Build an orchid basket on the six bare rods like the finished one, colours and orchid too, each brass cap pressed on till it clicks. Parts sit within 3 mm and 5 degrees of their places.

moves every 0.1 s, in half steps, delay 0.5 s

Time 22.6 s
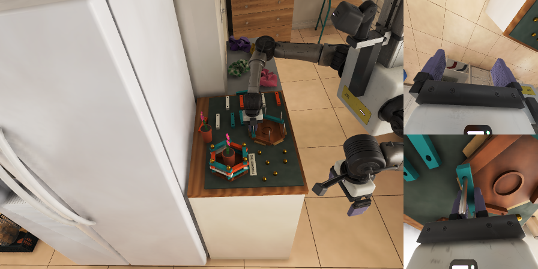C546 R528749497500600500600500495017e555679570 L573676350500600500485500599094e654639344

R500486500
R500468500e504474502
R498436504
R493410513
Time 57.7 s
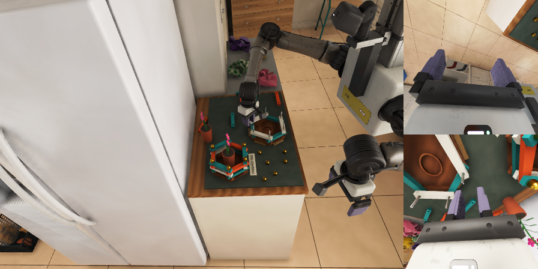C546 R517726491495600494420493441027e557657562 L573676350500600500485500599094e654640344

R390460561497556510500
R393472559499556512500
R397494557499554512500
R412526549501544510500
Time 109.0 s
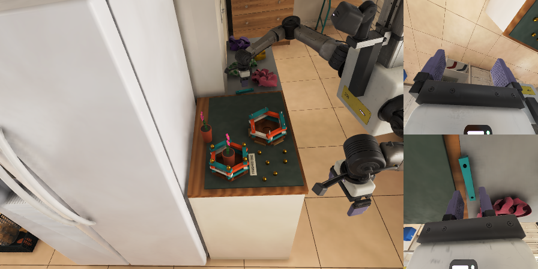C546 R528745589500600500491500600033e600682623 L573676350500600500485500599094e654639344

hold
R500510500
R500520500
R500530500
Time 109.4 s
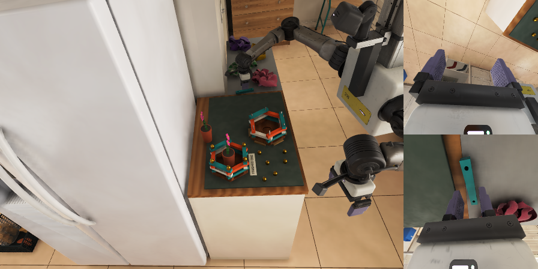C546 R528750589500600500491500600033e600683623 L573676350500600500485500599094e654639344

R500534500
R500528500
R500520500
R500510502
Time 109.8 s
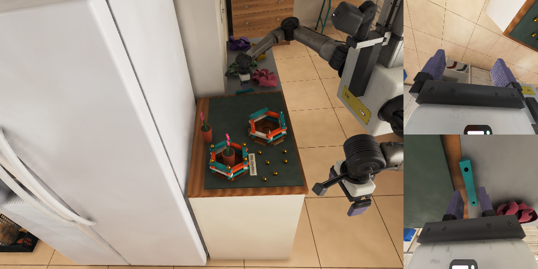C546 R528752589500600500491500600033e599684623 L573676350500600500485500599094e654639344

hold
R500500500
hold
R500500500500500500478
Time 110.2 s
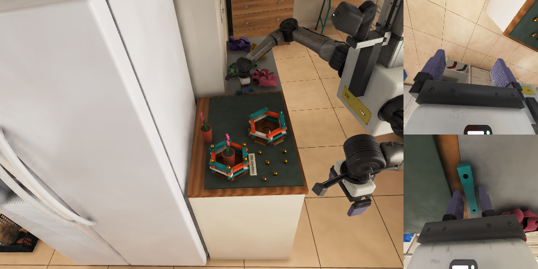C546 R528757589500600500491500600033e598685622 L573676350500600500485500599094e654639344

R500500500
hold
hold
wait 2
R500498500
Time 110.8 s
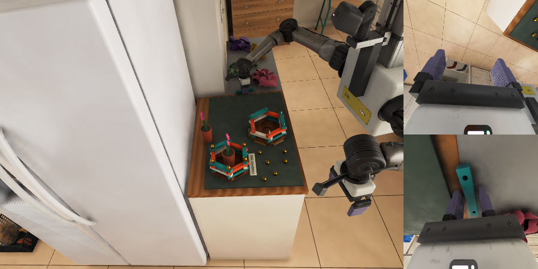C546 R528758589500600500491500600032e598685622 L573676350500600500485500599094e654639344

R500488500500500500493
R500472498500500500504
R501450486500502500500
R503434466500506500500
R505432431500512498500e481476488
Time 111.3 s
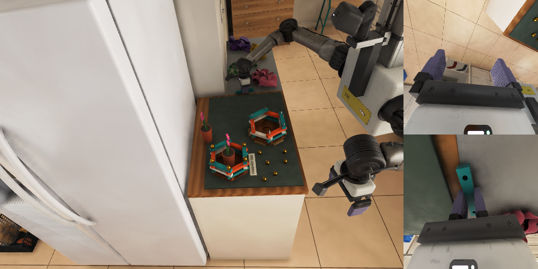C546 R528758589500600500491500600017e598685622 L573676350500600500485500599094e654639344

R506442401500518498500e466466477
R508454383500520500500
R510464376500522500500
R509468374500522500500
